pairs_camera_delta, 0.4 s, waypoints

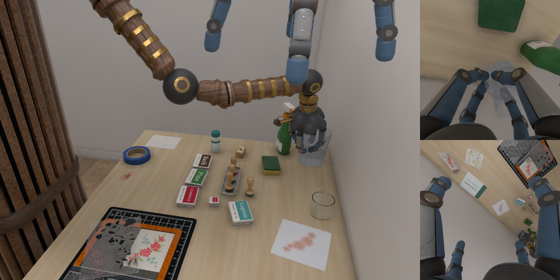R 111 -126 420, 0 87 49, 20 -48 85, 195, tips 0 -110 179, 109 0 179, 0 109 179, -109 0 179. L 363 26 1217, 15 75 64, -79 -30 53, 15, tips 0 17 178, 16 0 178, 0 -18 179, -46 0 179. Camera 741, 0 -87 -49

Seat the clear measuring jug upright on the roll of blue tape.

R: position x=+0 y=+0 z=+0 rotation rx=-0.1 ry=+0.0 rz=-0.1 | L: position x=-2 y=-39 z=-29 rotation rx=+0.4 ry=+0.2 rz=-0.2 grip=-15 thumb thumb_x=+0 thumb_y=-23 thumb_z=-15 index index_x=-32 index_y=+0 index_z=-23 middle middle_x=+1 middle_y=+34 middle_z=-24 ring ring_x=+35 ring_y=+0 ring_z=-16
